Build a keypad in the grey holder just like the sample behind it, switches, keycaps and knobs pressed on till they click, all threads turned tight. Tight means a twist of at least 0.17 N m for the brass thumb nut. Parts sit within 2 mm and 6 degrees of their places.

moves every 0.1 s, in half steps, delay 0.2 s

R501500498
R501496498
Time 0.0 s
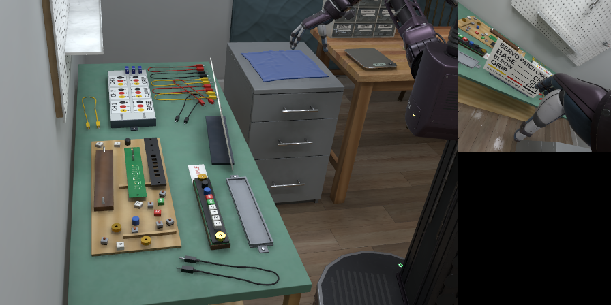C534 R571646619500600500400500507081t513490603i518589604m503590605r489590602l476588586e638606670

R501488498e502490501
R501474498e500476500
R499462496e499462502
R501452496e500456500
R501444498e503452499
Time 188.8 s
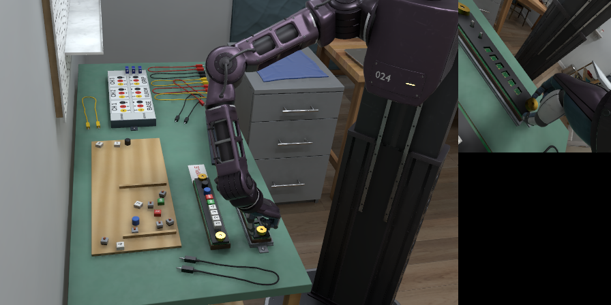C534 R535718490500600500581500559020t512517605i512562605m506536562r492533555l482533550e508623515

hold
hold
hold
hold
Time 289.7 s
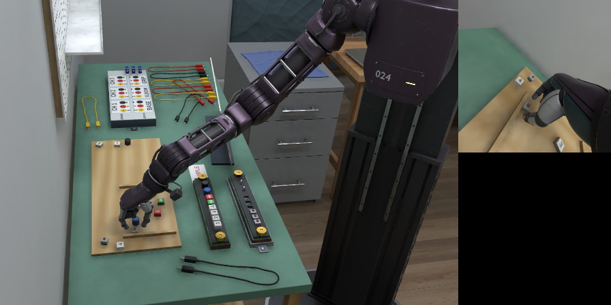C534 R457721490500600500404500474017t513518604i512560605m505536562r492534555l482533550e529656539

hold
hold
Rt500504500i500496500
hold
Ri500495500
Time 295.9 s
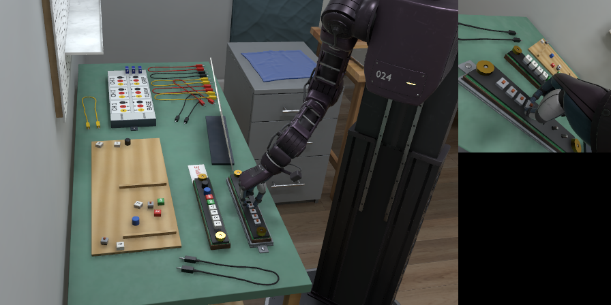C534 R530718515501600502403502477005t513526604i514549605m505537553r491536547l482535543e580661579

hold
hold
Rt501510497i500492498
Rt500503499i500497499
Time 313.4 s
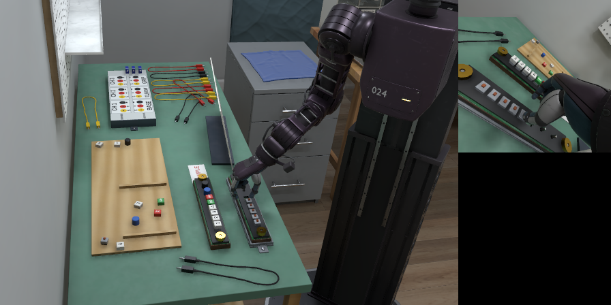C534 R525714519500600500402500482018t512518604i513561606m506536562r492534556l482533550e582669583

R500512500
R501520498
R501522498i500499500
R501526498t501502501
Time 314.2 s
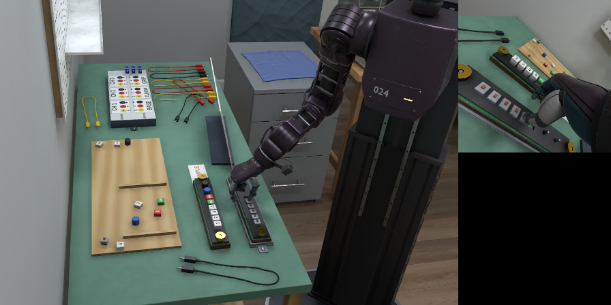C534 R524716519501600500402501481018t511518604i513560606m506536562r492534556l482533550e581669581

R428454468493506502500
R397466455489508501500t500500499
R380484448488510498500
R374494448486512497500
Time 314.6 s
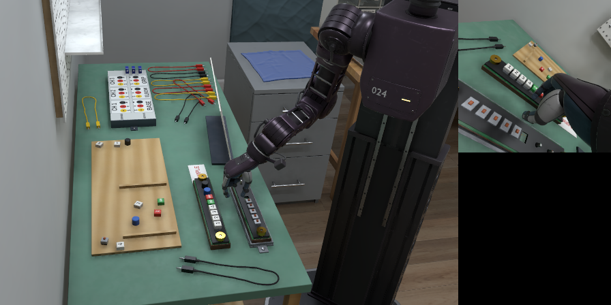C534 R517710516500600498401500483017t514519605i513560606m506536562r492534556l482533550e575671579

R374496448485512499500t499499500
R378498449485512501500
R378498449483514501500
R378498449483514501500
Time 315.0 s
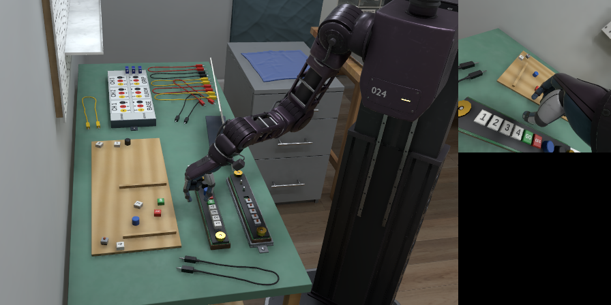C534 R492709505502599489400501491017t513519604i513560606m506536562r492534556l482533550e557675565

R378498449485512501500
R378500449486512504500
R378500449486510504500
R389506453489508503500
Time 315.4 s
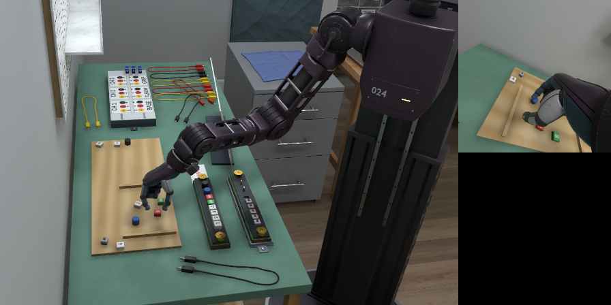C534 R467708494501597477400501500017t513518604i513560606m506536562r492534556l482533550e540673549

R409518462493506502500
R441528474497506503500
R475532487
R497526497499500502500
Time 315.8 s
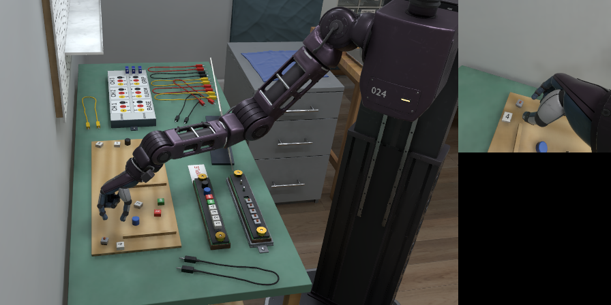C534 R444710484499595470400501506017t513518604i513560606m506536562r492534556l482533550e525663532

hold
hold
hold
hold
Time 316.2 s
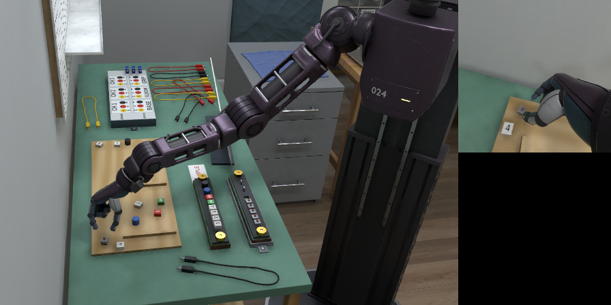C534 R440715482499595469400501507017t513518604i513560606m506536562r492534556l482533550e522659527

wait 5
R504498501
hold
hold
hold
R503508497
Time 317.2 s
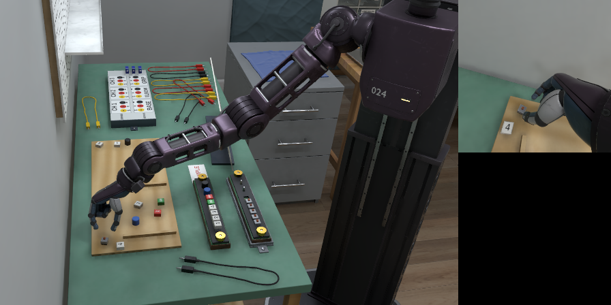C534 R440715482498595469400500507017t513518604i513560606m506536562r492534556l482533550e523660527

R505518491
R504526489
R503528491499498502500
R504522495
R504514499
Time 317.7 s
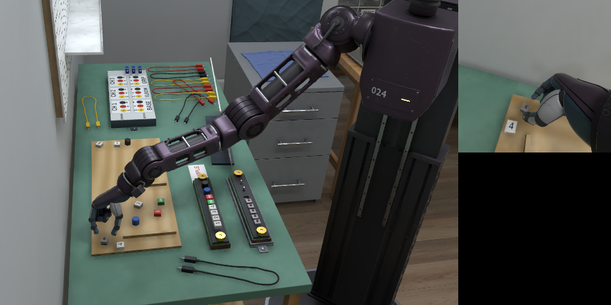C534 R441719481498595469400501507017t513518604i513560606m506536562r492534556l482533550e522658525

R502506501
hold
hold
hold
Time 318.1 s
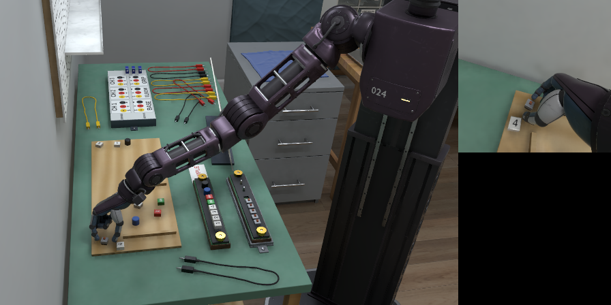C534 R441723480498595469400500506017t513518604i513560606m506536562r492534556l482533550e521657522

Rt500505500i500494500
hold
Ri500494500
Rt500504500i500494500
Rt500503500i500494500
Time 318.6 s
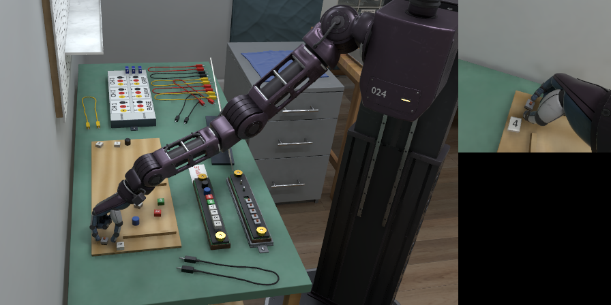C534 R441723480498595469400500506012t513521604i513556606m506536562r492534556l482533550e521657522

Rt500504500i501494500
Rt500504500i501493500
Rt500503499i501495498
Rt500508497i501491496m500500498r500500498l500500498
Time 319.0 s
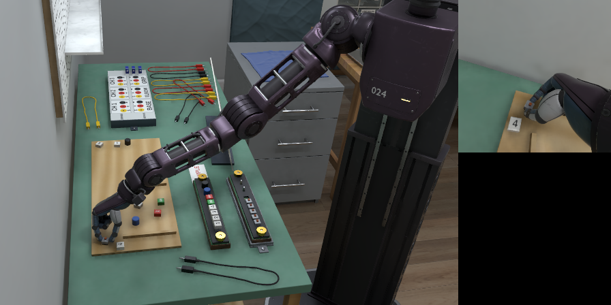C534 R441723480498595469400500506006t513524605i513550606m506536562r492534556l482533550e521657522

Rt501512496i502488494m500500497
R503484499t501513496r500500497l501500498
R504458499i502489496m500500497l501500498
R518440508500498500500m500500497r500500498
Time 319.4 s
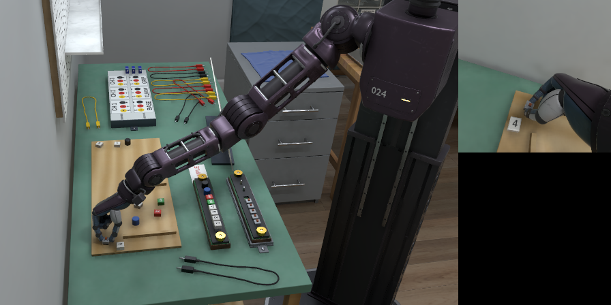C534 R441723480498595469400500506005t513525604i513548605m506536560r492534554l482533549e521657522

R545434523502496501500r500500498l500500498
R574442537500492500500
R597466549500490500500t502512497m500500497r500500498l500500498
R614488557500490500500e577544604
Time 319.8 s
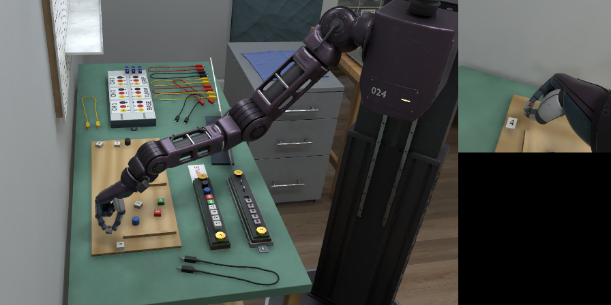C534 R444713482498595469400500505005t512525604i514548605m506536557r492533552l483533547e526663531

R620500559501488498500r500500498l500501498
R620502559499488497500
R620502559499486497500m500501499r500501498
R619500560500486500500
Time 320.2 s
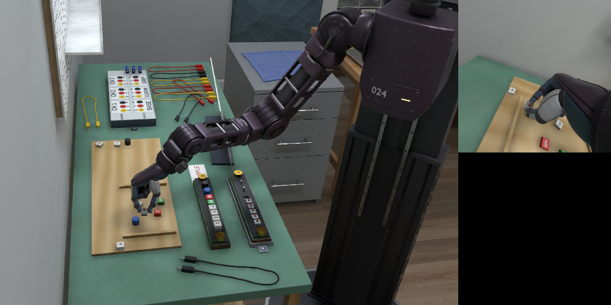C534 R466708494500595470400499498005t513525604i514549605m506536554r492533550l482533545e541673551

R621500561500486500500
R620502559501488498500
R620504559501488498500
R622504559501488498500t502512496r499501499l500501499
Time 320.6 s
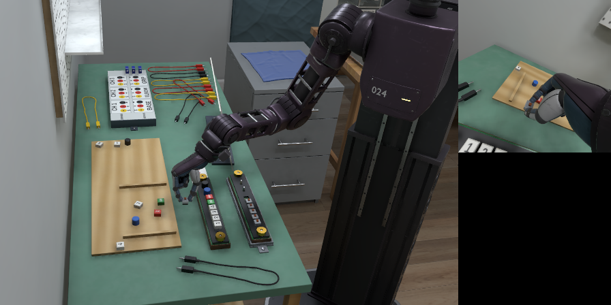C534 R490708506502595469401499489005t513525604i514549605m506537553r492534548l482534544e560674570

R621502561500490500500e596440586
R610506555500492500500e577426586
R592522545499492497500e555430571
R563536532e538454538
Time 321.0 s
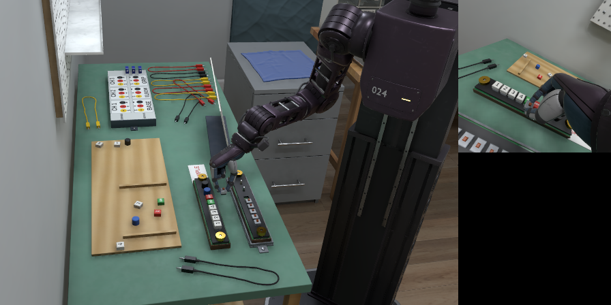C534 R513708519505595470402499482005t513526604i514549605m506537553r491535548l482534543e581666586

R531540514e520484511
R512534502
R501518496
hold
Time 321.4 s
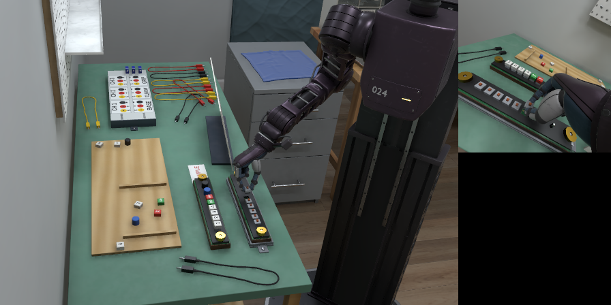C534 R527714527507595470402500478005t513526604i514549605m506537553r491535547l482535543e589656595

hold
hold
R501500498
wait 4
R499502497
R499502496t503512497r500501499
hold
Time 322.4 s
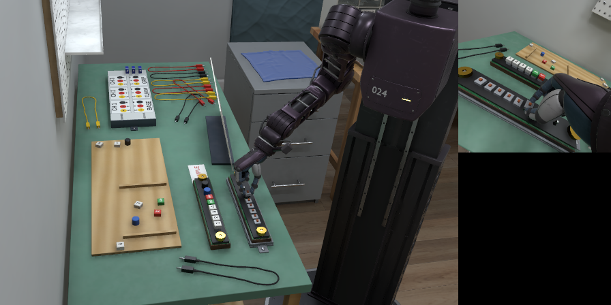C534 R528716527507595470402500478005t513526604i514549605m506537553r491535547l482535543e590657595

hold
hold
R499500497508498496500
R499502497515498492500
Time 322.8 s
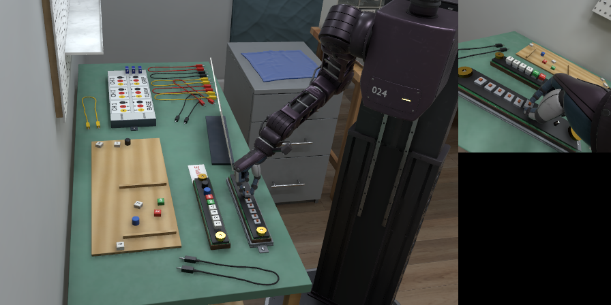C534 R527716527507595470402500478005t515526604i514549605m506537553r491536547l482535543e590657595

R497504495518496489500
R498502493518496489500
R499502496515498492500
R499504496512500496500t500512496
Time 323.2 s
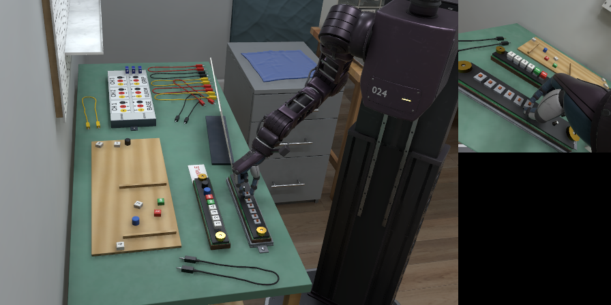C534 R527717527513597479403508477005t515526604i514549605m506537553r491536547l482535543e586659594

R499504496
R498502493
R498502493499500502500
R498502493495500503500
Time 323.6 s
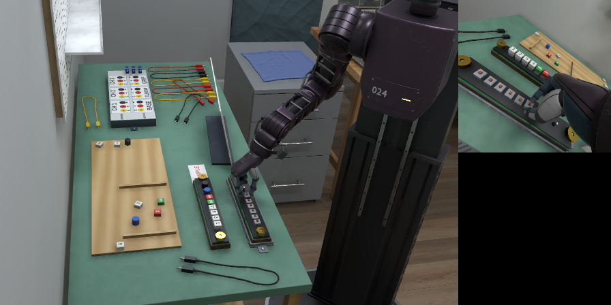C534 R527718526515598486403512477005t514526604i514549605m506537553r491536547l482535543e582661592

R501502498485500508500
R503504503477500511500
R503504503479500512500
R503504503485500508500
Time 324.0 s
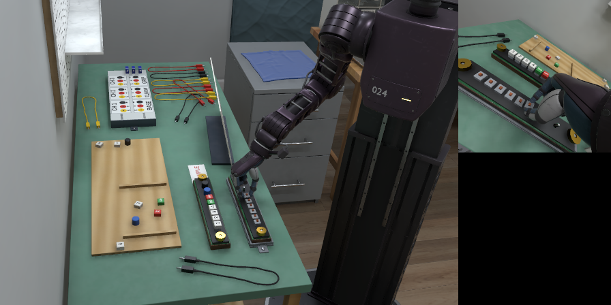C534 R527718526512597479403507477005t514525604i514548605m506537553r491536547l482535543e584661593

R502502501492500504500
hold
R501500498499500502500
hold
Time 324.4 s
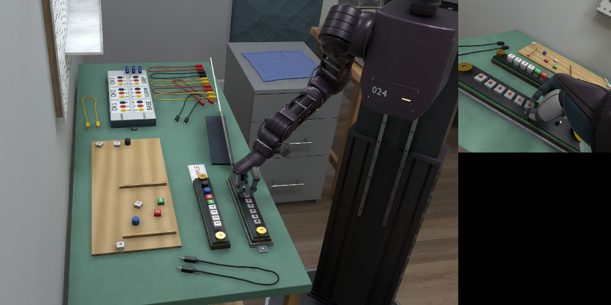C534 R527718527508595470403501476005t513525604i514548605m506537553r491536547l482535543e588658595

hold
hold
Rt501506498i501495498
Rt499500500i500499500
Rt500498500i500502500
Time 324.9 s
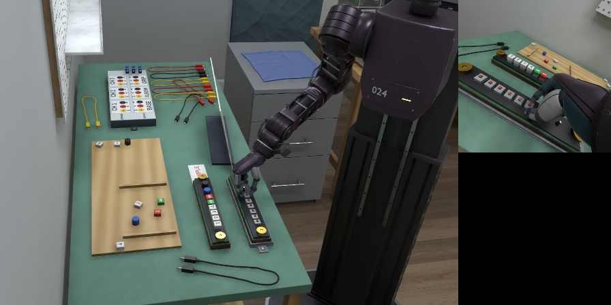C534 R527718527507595470403500476005t513525604i514548605m506537553r491536547l482535543e588658595

Rt500496500i499504500
Rt500492500i499511500m500500502r500500501l500500501
Ri499510500m500499504r500498505l500499504
Rt500497500r500499504
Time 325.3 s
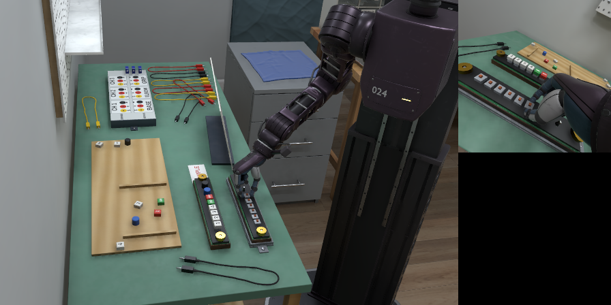C534 R527718527507595470403500476009t513523604i514551605m506537553r491536547l482535543e588658595

Ri500502500m500500505r500498504l500499502
R501496498m500500505r500500504l501498503
R501488496t500501500l501499503
R496482494m499500503
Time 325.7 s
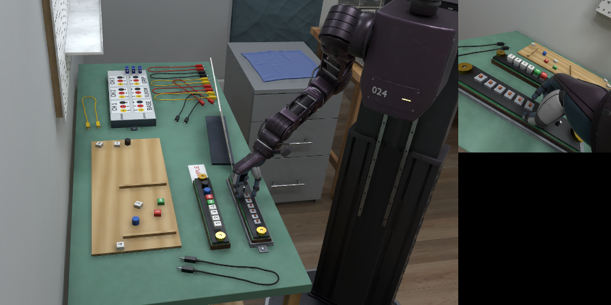C534 R527718527507595470403500476018t513517604i513560606m506537558r491534551l482534546e588658595

R486480491r500500502
R478484489l500500501
R478492489
R484498491
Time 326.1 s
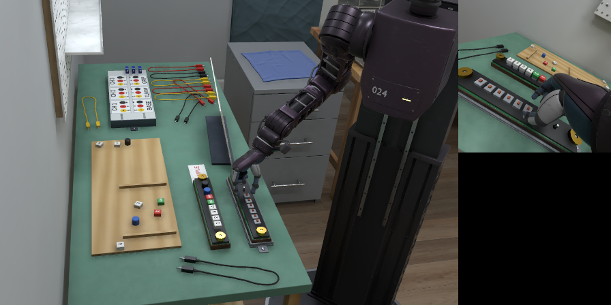C534 R526715526507595470403500476018t513518604i513560606m505537562r492534554l482532549e587657595

hold
R501504496
R503512497
R501518498
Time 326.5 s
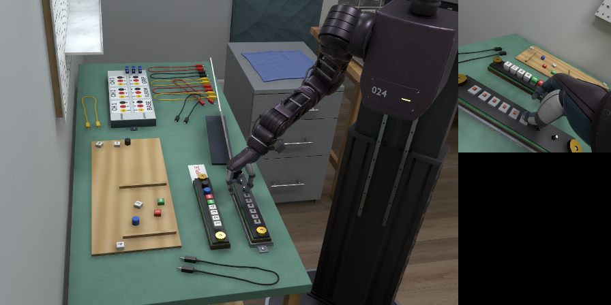C534 R523714524507595470403500476018t513518604i513560606m505537562r492534555l482532550e584659595

R499522497
R501524498t498501501
R501522498
R497502497t494501501
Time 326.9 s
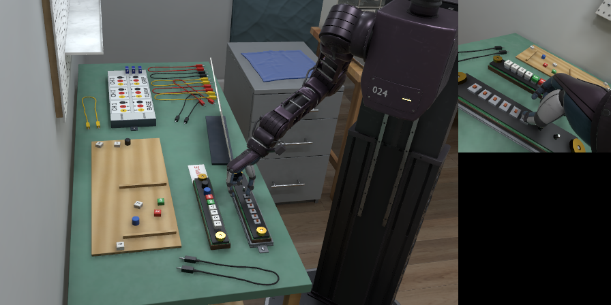C534 R523716524507595469403500476018t515518604i513560606m505537562r492534555l482532550e584659594

R494478494
R471460480504500501500t493501500
R438452458508500503500e426524482
R409464438509500503500t501500500e392540456
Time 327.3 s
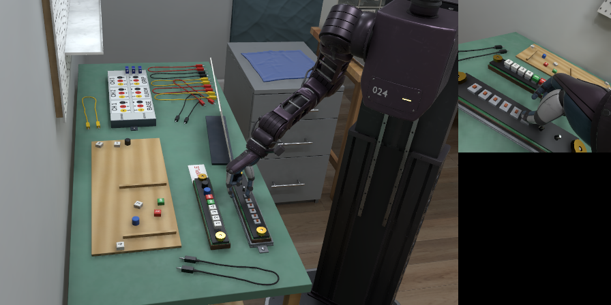C534 R522715524508595470403501476018t514518605i513560606m505537562r492534555l482532550e583659594

R393480429511500504500e383542434
R392494426513502504500e387536421
R392498426515502505500
R392498426516500503500
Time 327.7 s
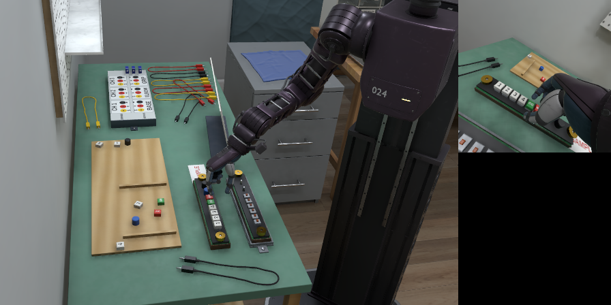C534 R506709514506597476403500476017t511519605i513560606m505537562r492534555l482532550e565666586

R391496428516500503500
R389496427515500505500
R392498426515502505500
R392498426513502504500
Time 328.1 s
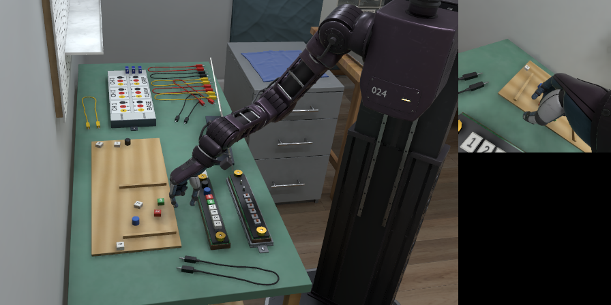C534 R484709499504599486403501477017t512519605i513560606m505537562r492534555l482532550e543670566

R394498427513500504500
R405508437511500504500
R426524450
R454536468503500503500
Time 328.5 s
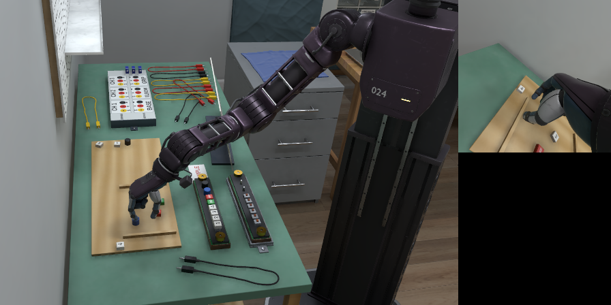C534 R461709484502600497403501477017t512519605i513560606m505537562r492534555l482532550e527665543

R482538484
R499528496
R504512499
hold
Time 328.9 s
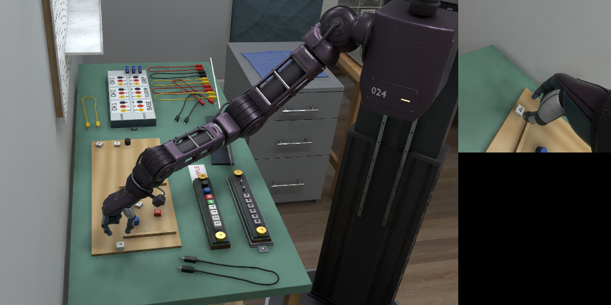C534 R450715477501600500403501478017t512519605i513560606m505537562r492534555l482532550e522659527

hold
hold
hold
hold
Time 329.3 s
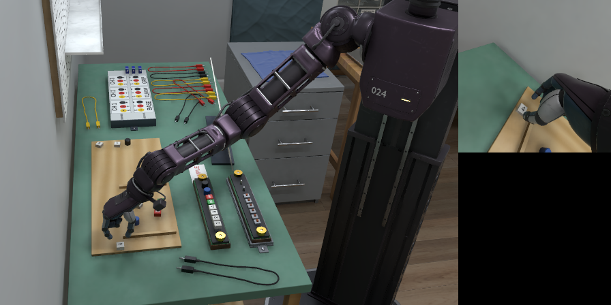C534 R450716476500600500403500477017t512519605i513560606m505537562r492534555l482532550e522659527

hold
hold
hold
R504498501
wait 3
R506518502
R506534502
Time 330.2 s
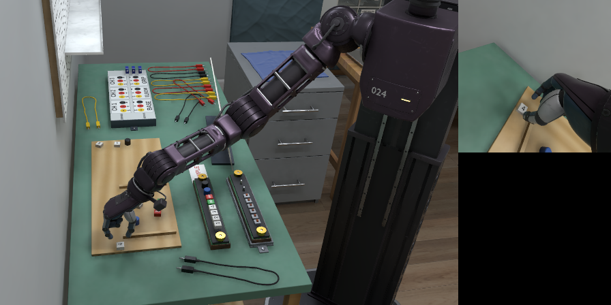C534 R450716477500600500403500477017t512519605i513560606m505537562r492534555l482532550e522659527

R506538502
R504526501
hold
hold
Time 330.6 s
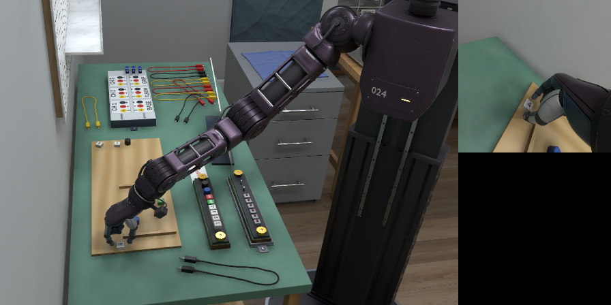C534 R451722477500600500403500477017t512519605i513560606m505537562r492534555l482532550e523659525

R502498501
R502500501
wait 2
Rt501506500i500494500
hold
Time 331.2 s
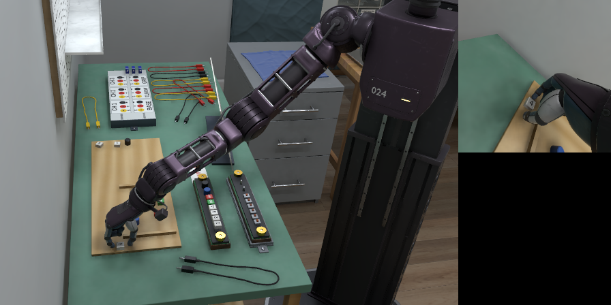C534 R451724477500600500403500477017t512519605i513560606m505537562r492534555l482532550e523659524

Rt500506500i499494500
Rt500506500i500494500
Rt499505500i500493500
Rt500502499i501496499
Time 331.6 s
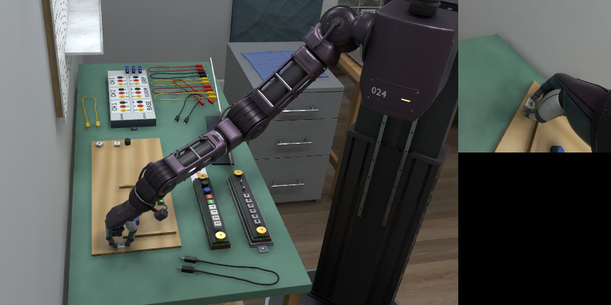C534 R451724477500600500403500477008t513525605i513555606m505537562r492534555l482532550e523659524

Rt501513495i502486495m500500499r500500499l500501499
Rt503525489i505476489m500500497r500500497l501500498
Rt504533484i506470484
Rl501500498
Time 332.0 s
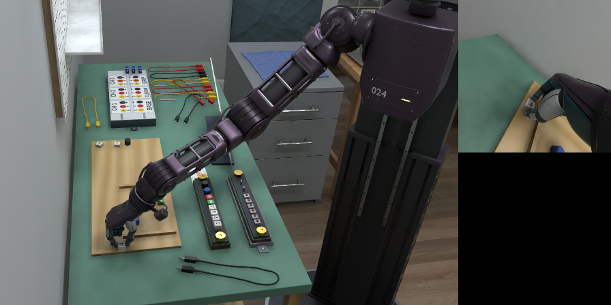C534 R451724477500600500403500477006t512526605i513552605m505537562r492534555l482533549e523659524

R503484499i506470484m500500497r500500498l501500498
R503458499r500500498
R518434508t505531485r500500498l500500498
R549422525m500500497r500500498l500500498
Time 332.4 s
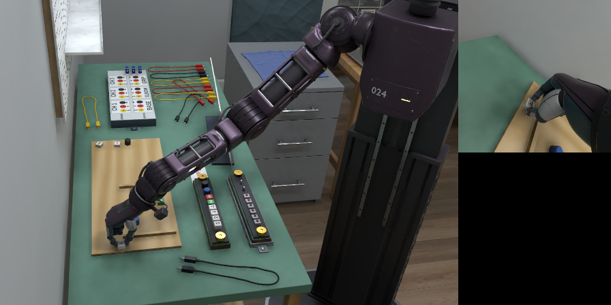C534 R451722477500600500403500477004t512527604i513551605m505537558r492534552l483533547e523660525

R585438541
R611464552r500500498l500501498e550536605
R623490555m500500498r500501498
R627500557
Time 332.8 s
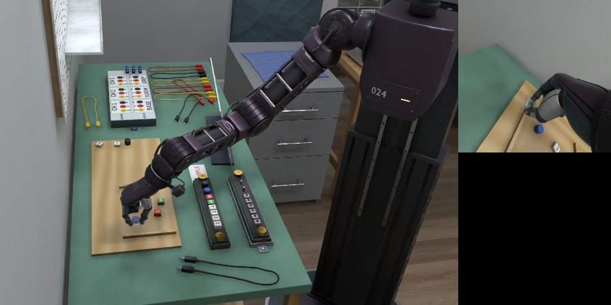C534 R462709483499600500403499477004t512527604i513551606m505537555r492534550l482533545e527665539

R627502557
R628502557t506531485m500501498r500501499l500501499
R628502557
R627502557e619520554
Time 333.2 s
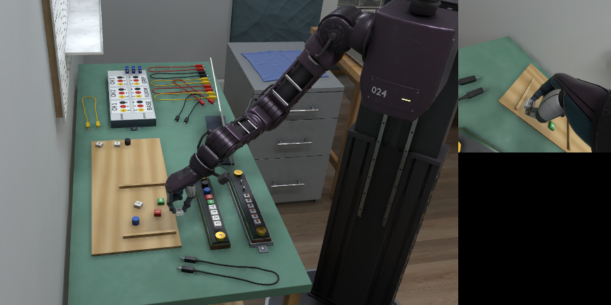C534 R488708495499600499403499477004t512527604i513551606m505537554r492535548l482534544e540671558

R627502557501502498500e632514548
R628502557e635498551
R616506551e618480552
R597514545e599474545
